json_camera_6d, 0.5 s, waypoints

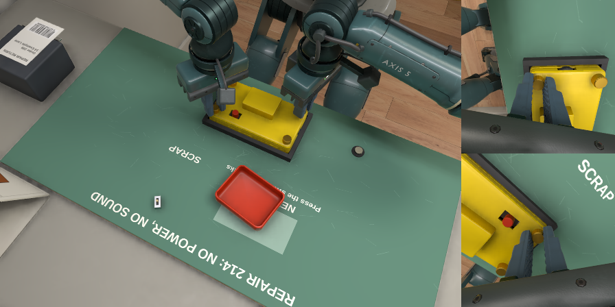R -29 -89 684, 0 49 87, -87 42 -24, 15. L 136 -87 683, 0 48 88, -67 65 -36, 14. Base. Camera 617, 0 -48 -88
{"right": {"position": [-0.029, -0.089, 0.684], "rotation": [0.484, 0.766, -0.423, -0.875, 0.422, -0.238], "gripper": 0.015}, "left": {"position": [0.136, -0.087, 0.683], "rotation": [0.741, 0.590, -0.321, -0.672, 0.650, -0.355], "gripper": 0.014}, "base": [0.000, 0.000, 0.000]}

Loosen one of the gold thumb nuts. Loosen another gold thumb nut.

{"right": {"position": [-0.030, -0.089, 0.684], "rotation": [-0.026, 0.875, -0.483, -1.000, -0.026, 0.007], "gripper": 0.030}, "left": {"position": [0.136, -0.087, 0.683], "rotation": [0.286, 0.841, -0.459, -0.958, 0.251, -0.137], "gripper": 0.029}, "base": [0.000, 0.000, 0.000]}
